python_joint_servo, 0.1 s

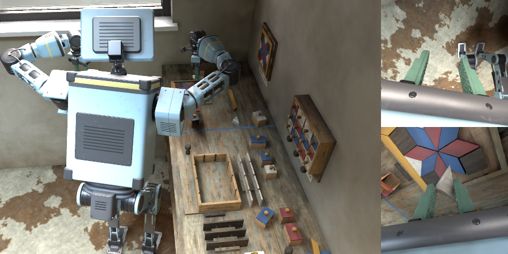R joints 135 46 -95 90 -74 107 -43, 514 -295 112, -23 -6 -97, 97 -5 -22, 30. L joints -35 112 80 122 105 -96 40, 415 318 114, -1 0 -100, -25 -97 1, 49. Torso joints 353. Base. Camera -1088 -492 1211, 73 10 -68, 16 -99 2
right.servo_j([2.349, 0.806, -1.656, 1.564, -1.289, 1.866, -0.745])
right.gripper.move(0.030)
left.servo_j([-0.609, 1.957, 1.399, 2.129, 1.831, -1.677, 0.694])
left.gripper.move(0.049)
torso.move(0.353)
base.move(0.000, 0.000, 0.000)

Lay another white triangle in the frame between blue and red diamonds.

right.servo_j([2.375, 0.661, -1.729, 1.412, -1.247, 1.837, -0.931])
right.gripper.move(0.022)
left.servo_j([-0.606, 1.957, 1.402, 2.128, 1.834, -1.679, 0.694])
torso.move(0.352)
